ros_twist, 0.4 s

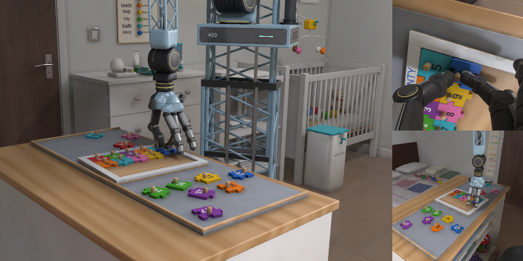R 500 -124 56, 0 1 -100, 37 93 0, 6, tips 0 -16 175, 30 98 175, 0 13 178, -30 95 176. Base. Camera 1973 452 480, -93 -29 -24, -30 95 1

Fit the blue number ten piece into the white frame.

twist: {linear: {x: -0.001, y: -0.001, z: -0.014}, angular: {x: 0.00, y: 0.00, z: 0.00}}
gripper: {position: 0.000}
thumb: {thumb_x: 0.000, thumb_y: 0.000, thumb_z: 0.000}
index: {index_x: 0.000, index_y: 0.000, index_z: 0.000}
middle: {middle_x: 0.000, middle_y: 0.000, middle_z: 0.000}
ring: {ring_x: 0.000, ring_y: 0.000, ring_z: 0.000}
cmd_vel: {linear: {x: 0.000, y: 0.000}, angular: {z: 0.000}}
